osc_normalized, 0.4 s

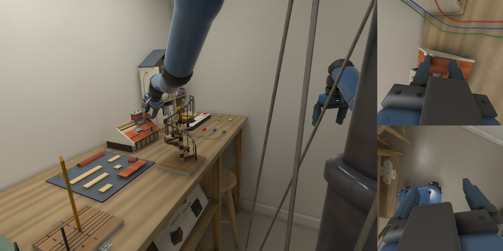R 462 -333 952, 16 -5 -99, -1 -100 5, 94. L 760 446 958, 53 30 -79, -43 -71 -56, 41. Base. Camera -343 295 1235, 95 -5 -31, -6 -100 -4

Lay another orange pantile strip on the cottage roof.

[0.000, 0.000, 0.000, 0.000, 0.000, 0.000, -1.00, 0.010, 0.044, -0.065, 0.001, -0.018, 0.000, 0.34, 0.000, 0.000, 0.000]
